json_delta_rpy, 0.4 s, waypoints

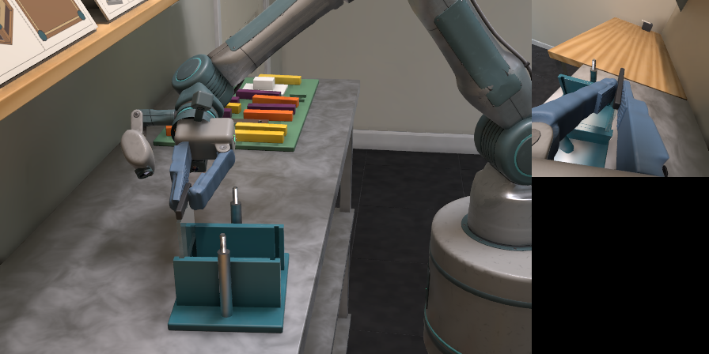R 388 549 138, -36 86 -37, 92 38 -2, 7. Base. Camera -118 1296 574, 41 -81 -41, -90 -44 -2

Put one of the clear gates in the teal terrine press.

{"arm": {"position": {"x": 0.6, "y": -2.4, "z": -41.8}, "rotation": {"roll": -1.2, "pitch": -0.3, "yaw": 0.0}, "grip": 0.00}}
